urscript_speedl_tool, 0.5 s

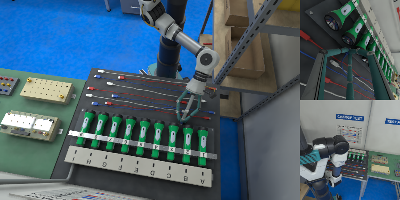R 148 762 249, -29 70 -65, -93 -36 3, 4, tips 0 -13 199, 0 0 198, -11 6 199. Base. Camera 1594, 0 91 42, 100 0 0

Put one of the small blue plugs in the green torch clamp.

speedl(in_tool([0.004, 0.000, 0.018, 0.08, 0.17, -0.12]), a=5)
rq_move(255)
set_thumb([0.000, 0.000, 0.000])
set_index([0.003, 0.001, 0.001])
set_middle([0.000, 0.000, 0.000])
set_base([0.000, 0.000, 0.000])
